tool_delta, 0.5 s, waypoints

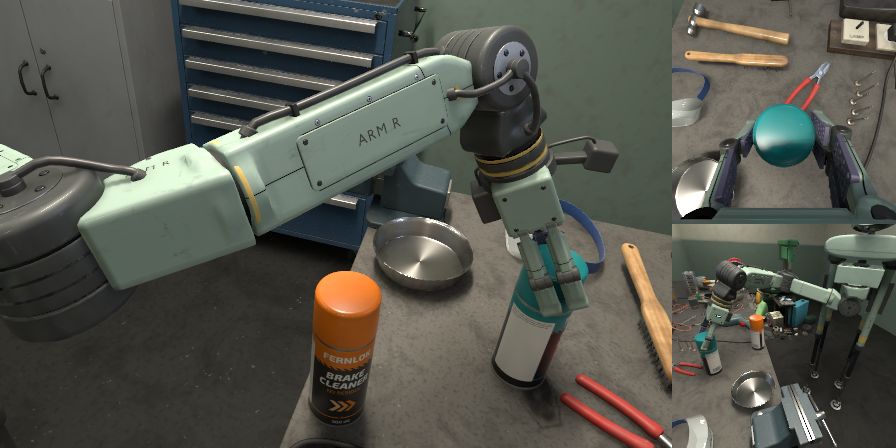R 260 362 425, 51 86 -7, -14 0 -99, 64. Camera 522, 4 59 81, 100 -7 0

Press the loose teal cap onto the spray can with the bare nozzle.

R501500498500500500518
